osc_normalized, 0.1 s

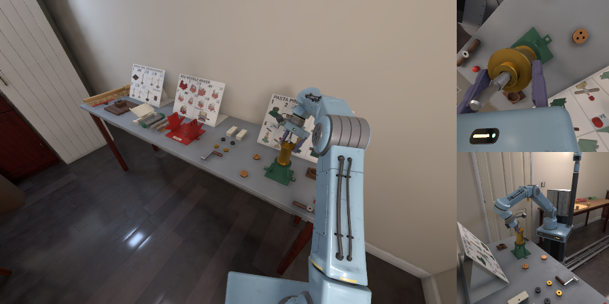R 647 21 191, -29 37 -88, 78 62 1, 64. Base. Camera 24 195 641, 75 9 -65, 12 -99 0

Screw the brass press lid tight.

[0.003, -0.008, 0.000, 0.001, -0.003, -0.081, -0.37, 0.000, 0.000, 0.000]
